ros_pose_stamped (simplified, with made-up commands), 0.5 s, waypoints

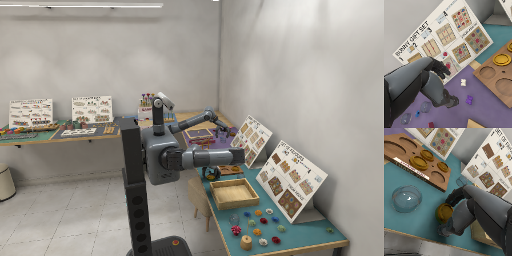R 374 8 19, 0 -1 -100, 94 -35 1, 65, tips 17 6 123, 27 87 125, 6 88 125, -13 40 66. L 601 305 156, 0 0 -100, -95 30 0, 62, tips 17 -7 124, 27 -86 125, 6 -86 125, -13 -40 66. Base. Camera -200 -1238 871, 32 88 -35, 94 -34 -1
right_pose: {position: {x: 0.3739, y: 0.0084, z: 0.0193}, orientation: {x: 0.821, y: 0.571, z: -0.004, w: 0.006}}
right_gripper: {position: 0.0653}
right_thumb: {thumb_x: 0.0169, thumb_y: 0.0058, thumb_z: 0.1234}
right_index: {index_x: 0.0273, index_y: 0.0875, index_z: 0.1247}
right_middle: {middle_x: 0.0056, middle_y: 0.0876, middle_z: 0.1245}
right_ring: {ring_x: -0.0131, ring_y: 0.0404, ring_z: 0.0665}
left_pose: {position: {x: 0.6011, y: 0.3052, z: 0.1558}, orientation: {x: 0.593, y: -0.805, z: 0.001, w: 0.000}}
left_gripper: {position: 0.0623}
left_thumb: {thumb_x: 0.0170, thumb_y: -0.0073, thumb_z: 0.1236}
left_index: {index_x: 0.0271, index_y: -0.0861, index_z: 0.1248}
left_middle: {middle_x: 0.0056, middle_y: -0.0860, middle_z: 0.1247}
left_ring: {ring_x: -0.0131, ring_y: -0.0398, ring_z: 0.0661}
base: {forward: 0.0000, left: 0.0000, turn_left: 0.000}

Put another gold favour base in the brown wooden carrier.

right_pose: {position: {x: 0.3745, y: 0.0090, z: 0.0158}, orientation: {x: 0.821, y: 0.571, z: -0.004, w: 0.006}}
right_gripper: {position: 0.0589}
right_thumb: {thumb_x: 0.0170, thumb_y: 0.0091, thumb_z: 0.1234}
right_index: {index_x: 0.0272, index_y: 0.0845, index_z: 0.1247}
right_middle: {middle_x: 0.0056, middle_y: 0.0846, middle_z: 0.1245}
right_ring: {ring_x: -0.0131, ring_y: 0.0404, ring_z: 0.0671}
left_gripper: {position: 0.0626}
left_thumb: {thumb_x: 0.0172, thumb_y: -0.0075, thumb_z: 0.1236}
left_index: {index_x: 0.0277, index_y: -0.0866, index_z: 0.1248}
left_middle: {middle_x: 0.0056, middle_y: -0.0867, middle_z: 0.1247}
left_ring: {ring_x: -0.0131, ring_y: -0.0398, ring_z: 0.0662}
